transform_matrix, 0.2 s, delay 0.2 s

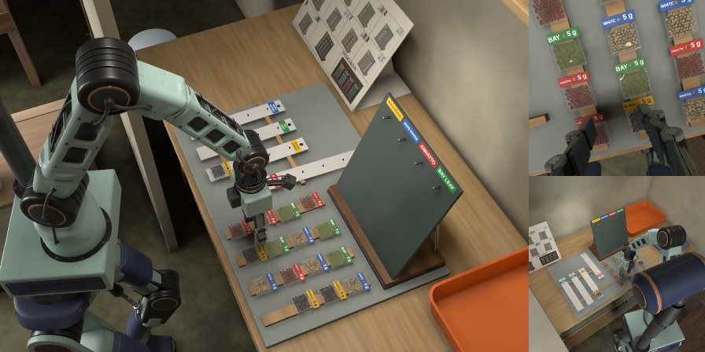R 410 40 83, 0 1 -100, 30 -95 -1, 57. Base. Camera 416 -723 1303, 2 60 -80, 100 -7 -3
matrix: 0.952 0.305 0.001 0.410 0.305 -0.952 0.010 0.040 0.004 -0.009 -1.000 0.083; gripper: 0.057
base: 0.000 0.000 0.000

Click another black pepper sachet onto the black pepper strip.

matrix: 0.953 0.304 0.002 0.418 0.304 -0.953 0.004 0.009 0.003 -0.003 -1.000 0.065; gripper: 0.058
